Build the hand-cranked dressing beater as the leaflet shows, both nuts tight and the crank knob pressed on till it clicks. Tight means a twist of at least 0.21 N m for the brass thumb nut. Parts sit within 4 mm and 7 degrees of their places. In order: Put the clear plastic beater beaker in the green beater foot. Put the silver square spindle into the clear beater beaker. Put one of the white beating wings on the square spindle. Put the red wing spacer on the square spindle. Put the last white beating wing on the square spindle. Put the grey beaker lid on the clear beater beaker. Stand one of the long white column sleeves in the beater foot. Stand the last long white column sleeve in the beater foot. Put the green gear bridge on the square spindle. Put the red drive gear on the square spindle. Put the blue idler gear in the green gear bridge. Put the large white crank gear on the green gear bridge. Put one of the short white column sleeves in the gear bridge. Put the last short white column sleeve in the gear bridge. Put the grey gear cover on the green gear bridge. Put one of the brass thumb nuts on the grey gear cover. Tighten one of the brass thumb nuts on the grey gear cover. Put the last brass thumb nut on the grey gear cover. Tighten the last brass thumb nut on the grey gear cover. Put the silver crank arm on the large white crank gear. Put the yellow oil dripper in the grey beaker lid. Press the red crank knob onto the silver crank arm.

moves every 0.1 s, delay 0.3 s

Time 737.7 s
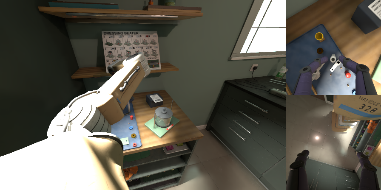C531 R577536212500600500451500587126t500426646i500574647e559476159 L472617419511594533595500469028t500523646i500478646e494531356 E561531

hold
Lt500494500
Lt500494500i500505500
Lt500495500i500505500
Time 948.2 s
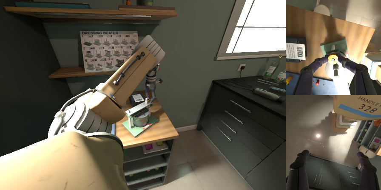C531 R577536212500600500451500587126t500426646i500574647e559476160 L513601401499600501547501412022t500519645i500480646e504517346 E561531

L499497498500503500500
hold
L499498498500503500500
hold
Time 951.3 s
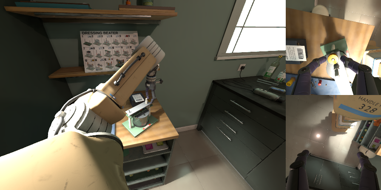C531 R577536212500600500451500587126t500426646i500574647e559476160 L513601401499600500542500409037t500527646i500474647e504517346 E561531

L472475476500499499500
L459481467500498499500
L452488464500498500500e508480478
L448496462499498501500e503484484
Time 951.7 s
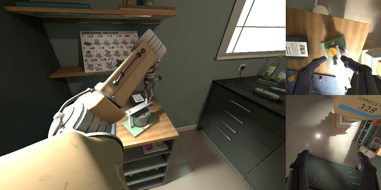C531 R577536212500600500451500587126t500426646i500574647e559476159 L506592396500600500543500410039t500528646i500472647e506510340 E561531

L447504462499498501500e502493492
L448510464499498501500
L449515466499498501500
L449521467
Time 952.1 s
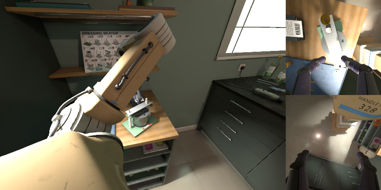C531 R577536213500600500451500587126t500426646i500574647e559476160 L485591381501600501546501411041t500529646i500472647e509504333 E561531

L451527470499498501500
L455534473
L459541475499499501500
L466544480500499501500
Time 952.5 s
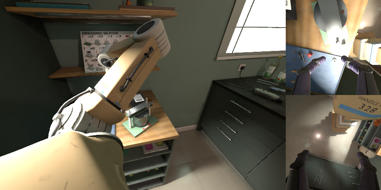C531 R577536213500600500451500587126t500426646i500574647e559476160 L464600367501600501548500412041t500529646i500472647e505508340 E561531

L475546485500499500500
L484542489500499500500
L492531494
L498518497
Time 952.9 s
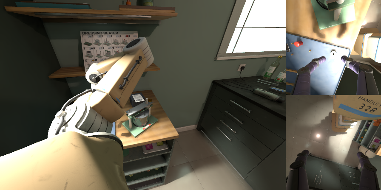C531 R577536213500600500451500587126t500426646i500574647e559476160 L449620359501600500549499413041t500529646i500472647e493521354 E561531

L499507498
hold
L500498499
hold
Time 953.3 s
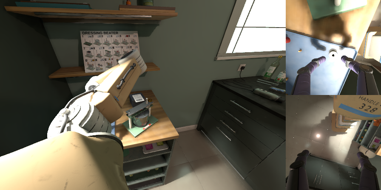C531 R577536212500600500451500587126t500426646i500574647e559476160 L447630358501600500550500413041t500529646i500472647e490529357 E561531

L500503498
L499511497500501500500
L498515498
L499515499
L500510498
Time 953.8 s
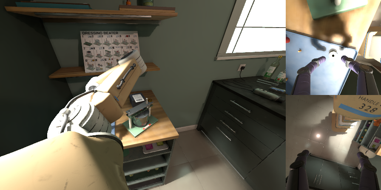C531 R577536213500600500451500587126t500426646i500574647e559476160 L447631357501600500550500413041t500529646i500472647e489530358 E561531

L500503498
hold
hold
Lt500496500i500506500
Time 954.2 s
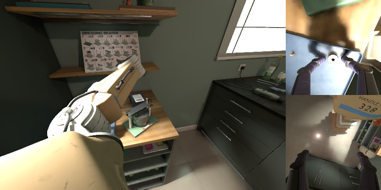C531 R577536213500600500451500587126t500426646i500574647e559476160 L447637357501600500549500413041t500529646i500472647e488534359 E561531

hold
Lt500496500
Lt500496500i500506499
Lt500496500i500506499
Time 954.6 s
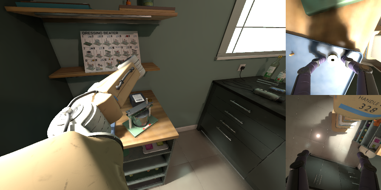C531 R577536213500600500451500587126t500426646i500574647e559476160 L447637357500600500549500413035t500526646i500475647e488534359 E561531

Lt500496500
Lt500499500i500501500
Lt500495498i500508497
Lt500490496i500516494
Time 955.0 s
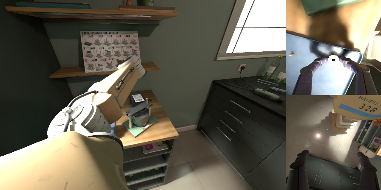C531 R577536213500600500451500587126t500426646i500574647e559476160 L447637357501600500549500413027t500523646i500479647e488534359 E561531

Lt500487495i500520492
Lt500488496i500519493
hold
hold
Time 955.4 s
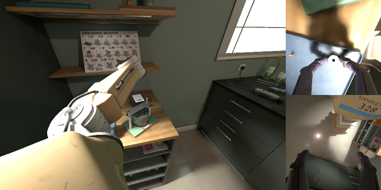C531 R577536213500600500451500587126t500426646i500574647e559476160 L447637357501600500549500413024t500521645i500480646e488534359 E561531

L501488500
L504476501500498500500
L511466505500495501500
L519460509500491500500
L527456513500488500500
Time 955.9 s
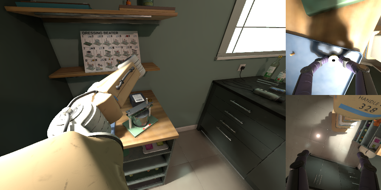C531 R577536213500600500451500587126t500426646i500574647e559476160 L447634357500600500550500413024t500521645i500481646e490530357 E561531

L531455514500486500500
L533455516500485500500
L532457516500485500500e518470470
L530459515500485500500
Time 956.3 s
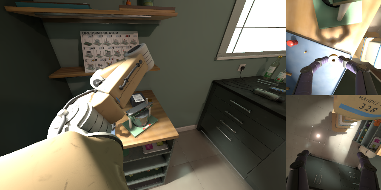C531 R577536213500600500451500587126t500426646i500574647e559476160 L457617362500600500562500421024t500521645i500481646e502517347 E561531

L527464513500487500500
L521475510500490499500
L514486506500493499500
L507494503500496500500
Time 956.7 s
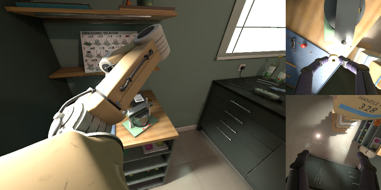C531 R577536213500600500451500587126t500426646i500574647e559476160 L470599369499600500578501437024t500521645i500481646e509506335 E561531

L502497500
hold
hold
L500499498500500499500
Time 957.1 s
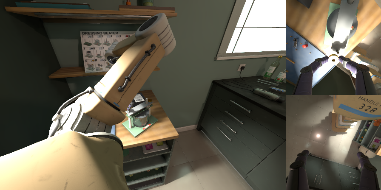C531 R577536213500600500451500587126t500426646i500574647e559476160 L476594372499600500583501444024t500521645i500481646e509504333 E561531

L502499498
L504499499
L504500499499500500500
L504500499
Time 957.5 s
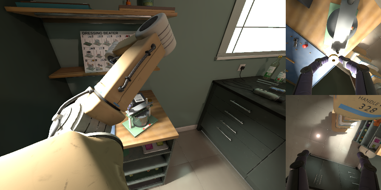C531 R577536213500600500451500587126t500426646i500574647e559476160 L476595372500600500583500444024t500521645i500481646e509504333 E561531

L504500499
L505500499500500499500
L504500499499500499500
L503501499
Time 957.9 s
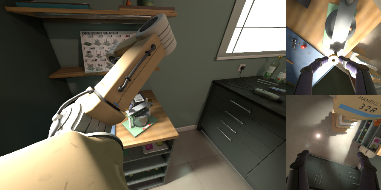C531 R577536213500600500451500587126t500426646i500574647e559476160 L478595372500600499583499444024t500521645i500481646e510505333 E561531

L502502499
L501502498
L500502498
L500502498
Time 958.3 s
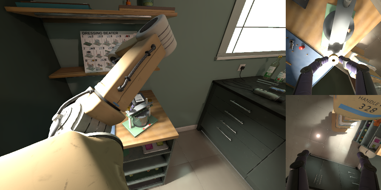C531 R577536213500600500451500587126t500426646i500574647e559476160 L480596373501600498583498444024t500521645i500481646e510505334 E561531

L500503499
L499503499
L499503499
L500503498
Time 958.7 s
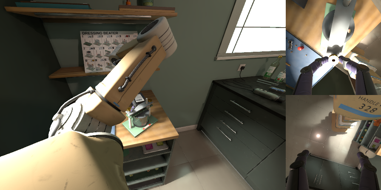C531 R577536213500600500451500587126t500426646i500574647e559476160 L480598372501600498583498444024t500521645i500481646e510506334 E561531

L500501498
hold
hold
L500499498501502500500i500517494
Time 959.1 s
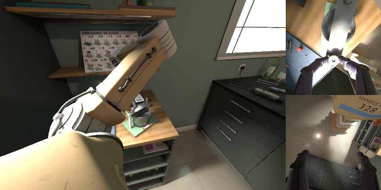C531 R577536213500600500451500587126t500426646i500574647e559476160 L480600372501600498583498444024t500521645i500481646e511507335 E561531

L500498497502504500500
L500498497502513500500t500489497i500516495
L500498497501527500500t500490497i500516495
L500498497500535500500t500495499i500508498e503503499
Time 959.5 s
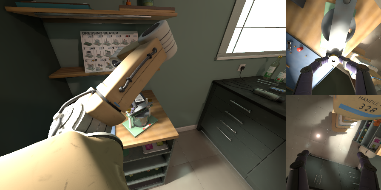C531 R577536213500600500451500587126t500426646i500574647e559476160 L480600372501600499581499442024t500521645i500480646e511508334 E561531

L499499498500537500500t500501500i500501500
L499499498500528500500t500503500i500499500
L499499498500510500500i500498499
L500498499500486500500
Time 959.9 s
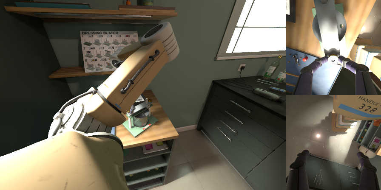C531 R577536213500600500451500587126t500426646i500574647e559476160 L480600372501600500546500411025t500521646i500479647e513509334 E561531

L500498499500464500500
L499498498500450500500e496492498
L499498498500446500500
L500498498500446500500
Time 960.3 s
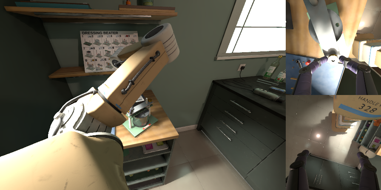C531 R577536213500600500451500587126t500426646i500574647e559476160 L480600372500600500559500419030t500524646i500477646e512509334 E561531

L500499499501445501500i500501500
L500499499501446501500e496493497
L500498498500446500500
L500498498500446500500
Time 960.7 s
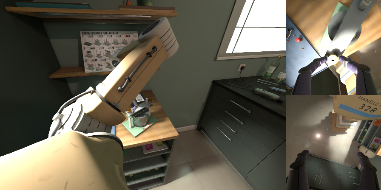C531 R577536213500600500451500587126t500426646i500574647e559476160 L480600372500600500599500488030t500524646i500476646e511506333 E561531

L499498499500446500500
L500498499501447500500i500502500
L500498498501447500500e495493497
L500498498500446500500
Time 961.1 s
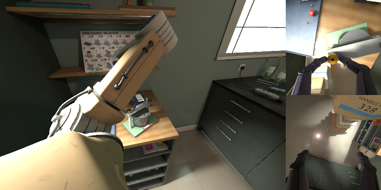C531 R577536213500600500451500587126t500426646i500574647e559476160 L480600372500600500576500565030t500523645i500476646e509503333 E561531

L499499499500446500500
L499498499500446500500t500499500i500502500
L500498499500446500500t500496499i500507498e492493499
L500498499500461500500t500492498i500513496
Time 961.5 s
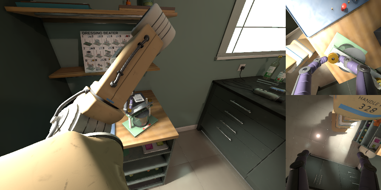C531 R577536213500600500451500587126t500426646i500574647e559476160 L480600372500600500506500600029t500523645i500477646e506500332 E561531

L499498499500484500500t500490497i500515495
L499498498500511500500
L499498498500536500500t500490497i500515495
L499498498500550500500t500491498i500513496
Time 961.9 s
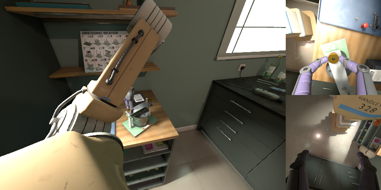C531 R577536213500600500451500587126t500426646i500574647e559476160 L480600372500600500452500588025t500521645i500480646e504498331 E561531

L499498499500554500500t500491497i500514495
L499498499501553500500t500491497i500515495e506505500
L499499499501554500500
L499499499500554500500
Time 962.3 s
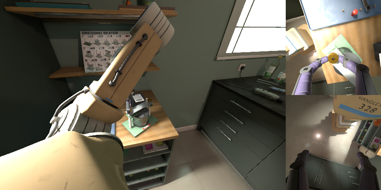C531 R577536213500600500451500587126t500426646i500574647e559476160 L480600372500600499516501599024t500521645i500480646e506500332 E561531

L499498500500554500500
L499498500500555500500e504505501
L500499500500555500500
L500498500500554499500
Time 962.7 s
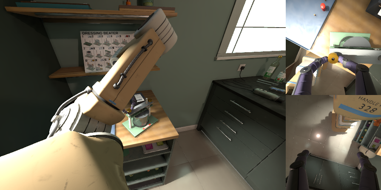C531 R577536213500600500451500587126t500426646i500574647e559476160 L480600372500600500582500557024t500520645i500479646e509503333 E561531

L500498500500554499500
L500499500500555499500
L501498500501554499500e503505501
L501498499501553499500t500496499i500508498
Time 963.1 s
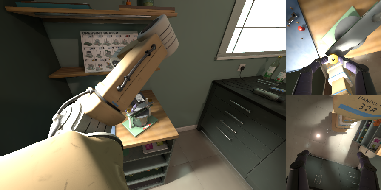C531 R577536213500600500451500587126t500426646i500574647e559476160 L480600372500600500597500477024t500520645i500479646e511506333 E561531

L501498499500553500500t500499500i500500501
L501498499500541500500t500502500i500498500
L501498499500521500500t500502500i500498500
hold
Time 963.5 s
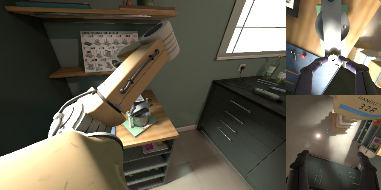C531 R577536213500600500451500587126t500426646i500574647e559476160 L480600372500600500551500414026t500521646i500479647e513509334 E561531

hold
hold
Lt500501500i500499500
Lt500502500
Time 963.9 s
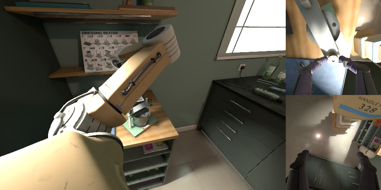C531 R577536213500600500451500587126t500426646i500574647e559476160 L480599372500600500534500406029t500523646i500477647e513510334 E561531

Li500499500
Li500499500
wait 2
L499499498500499500500
L498499498500496499500
L498499498500483499500
L499499499500463500500e497493498
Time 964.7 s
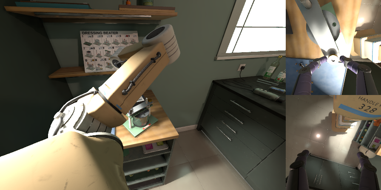C531 R577536213500600500451500587126t500426646i500574647e559476160 L480600372500600500535500406033t500525646i500476647e513510334 E561531

L500498499500451501500
L500498498501447500500
L500498498501447500500
L499498498500446500500
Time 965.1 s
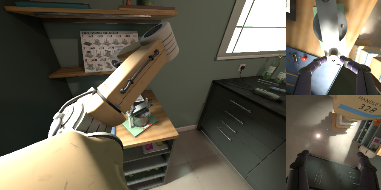C531 R577536213500600500451500587126t500426646i500574647e559476160 L480600372500600500575500434033t500525646i500475647e512508334 E561531

L499498499500447500500e495492498
L499499499500446500500
L500498498500445500500
L500498498500445500500
